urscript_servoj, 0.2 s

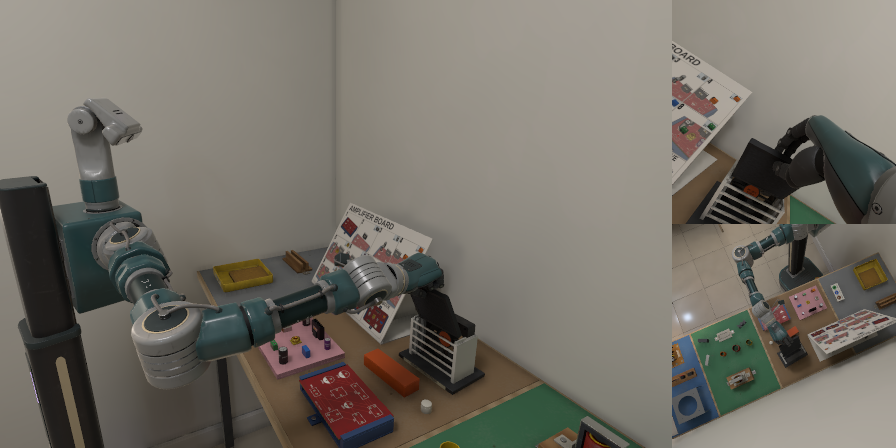R joints 108 104 -100 89 117 -26 -26, 504 -594 1017, 62 5 -78, 78 -11 61, 5, tips 15 36 124, 24 57 125, 7 56 125, -10 43 56, -22 42 51. Torso joints 592. Base. Camera -185 -1053 1415, 65 70 -30, 73 -68 0
servoj([1.8785, 1.8221, -1.7432, 1.5553, 2.0414, -0.4472, -0.4622])
rq_move(241)
set_thumb([0.015, 0.036, 0.124])
set_index([0.024, 0.057, 0.125])
set_middle([0.007, 0.056, 0.125])
set_ring([-0.010, 0.043, 0.056])
set_little([-0.022, 0.042, 0.051])
set_torso([0.592])
set_base([0.000, 0.000, 0.0000])

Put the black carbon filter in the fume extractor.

servoj([1.8930, 1.8300, -1.7599, 1.5435, 2.0849, -0.4575, -0.4923])
rq_move(255)
set_thumb([0.016, 0.051, 0.119])
set_index([0.023, 0.051, 0.123])
set_middle([0.006, 0.048, 0.122])
set_ring([-0.010, 0.044, 0.056])
set_base([0.000, 0.000, -0.0003])
